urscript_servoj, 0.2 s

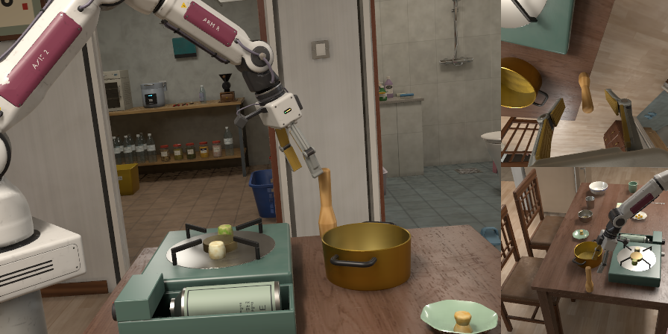R joints 19 37 89 -1 32 1, 649 -222 922, 35 -13 -93, 34 94 0, 91. Camera -267 -1087 1174, 64 74 -19, 74 -67 -9
servoj([0.3371, 0.6504, 1.5493, -0.0088, 0.5600, 0.0123])
rq_move(94)

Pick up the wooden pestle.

servoj([0.3389, 0.6934, 1.5079, -0.0013, 0.5583, -0.0039])
rq_move(121)
